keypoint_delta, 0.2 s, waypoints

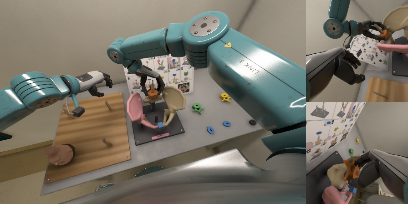R -1 402 337, 11 91 -40, 97 -1 24, 41, tips 14 18 124, 24 73 126, 6 74 126. L -206 357 314, 2 95 32, -50 29 -82, 32, tips 15 -23 125, 23 -70 126, 7 -70 125. Base. Head -15 55. Camera 576, 0 82 57, 100 0 0

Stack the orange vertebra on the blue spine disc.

R500500500514501504485501496t502508499i499497499m500496499 L500500500502499503498501496t500500500i500500500m500499500 B500500500
